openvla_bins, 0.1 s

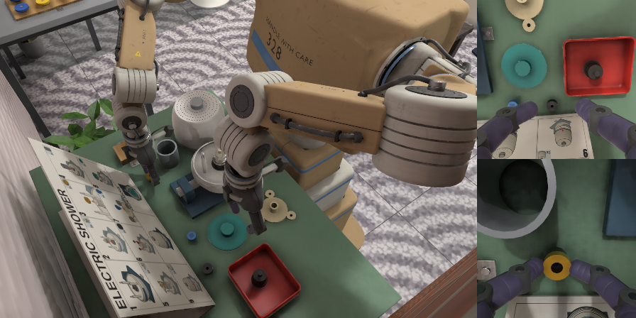R -230 41 973, 0 60 80, 55 67 -50, 21, tips 0 -19 146, 0 19 146. L 9 114 719, 0 59 81, 56 67 -50, 34, tips 0 26 146, 0 -25 146. Base. Camera 831, 0 -60 -80

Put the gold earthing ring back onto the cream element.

128 128 128 128 128 128 13 128 128 128 128 128 128 128 128 128 128 128 128 69 128 128 128 128 128 128 128 128 128
